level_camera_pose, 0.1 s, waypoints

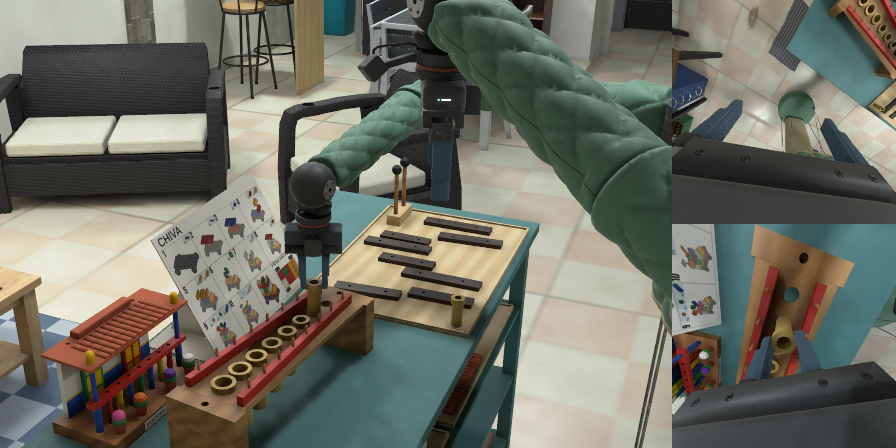R -44 802 1515, 0 100 1, 100 0 -1, 31. L 124 368 978, 0 100 0, 7 0 100, 110. Base. Camera 1003, 0 41 91, 100 0 0
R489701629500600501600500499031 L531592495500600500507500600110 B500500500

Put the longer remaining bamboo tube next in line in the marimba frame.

R489705629500600500600500499000 B500501500
